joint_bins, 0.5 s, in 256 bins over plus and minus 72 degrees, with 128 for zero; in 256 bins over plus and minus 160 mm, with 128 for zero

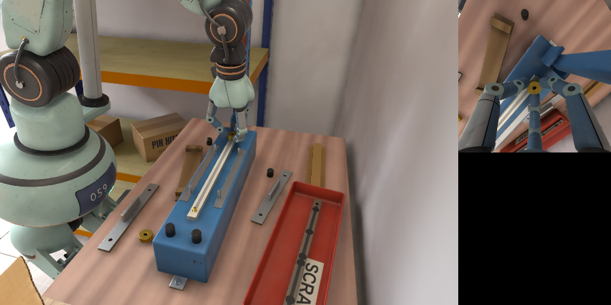R joints -10 8 119 10 43 -10, 372 108 103, -1 15 -99, 97 22 2, 20, tips 0 -19 147, 16 8 147, -15 9 145. Torso joints 208. Base. Camera 570 -490 453, -28 79 -54, 94 33 1

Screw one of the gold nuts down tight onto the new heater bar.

130 127 129 134 128 53 55 128 118 130 141 134 132 118 135 131 128 128 128 128
